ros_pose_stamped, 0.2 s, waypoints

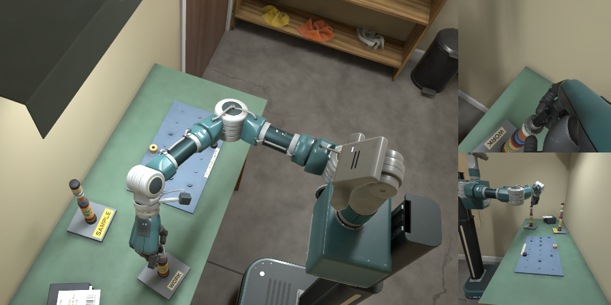R 487 128 216, -24 -1 -97, 0 100 -1, 18, tips 16 23 107, 17 70 108, 6 43 74, -10 40 66, -22 39 60. Camera 335 460 1332, 3 -52 -85, -97 -22 10
pose: {position: {x: 0.4868, y: 0.1277, z: 0.2159}, orientation: {x: 0.001, y: -0.992, z: 0.005, w: 0.122}}
gripper: {position: 0.0183}
thumb: {thumb_x: 0.0162, thumb_y: 0.0232, thumb_z: 0.1068}
index: {index_x: 0.0168, index_y: 0.0699, index_z: 0.1082}
middle: {middle_x: 0.0062, middle_y: 0.0431, middle_z: 0.0737}
ring: {ring_x: -0.0101, ring_y: 0.0404, ring_z: 0.0658}
little: {little_x: -0.0216, little_y: 0.0390, little_z: 0.0596}

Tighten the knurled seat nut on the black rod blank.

pose: {position: {x: 0.4864, y: 0.1282, z: 0.2157}, orientation: {x: 0.204, y: -0.971, z: 0.031, w: 0.119}}
gripper: {position: 0.0107}
thumb: {thumb_x: 0.0172, thumb_y: 0.0281, thumb_z: 0.1068}
index: {index_x: 0.0178, index_y: 0.0639, index_z: 0.1082}
middle: {middle_x: 0.0062, middle_y: 0.0434, middle_z: 0.0735}
ring: {ring_x: -0.0101, ring_y: 0.0402, ring_z: 0.0657}
little: {little_x: -0.0210, little_y: 0.0391, little_z: 0.0592}
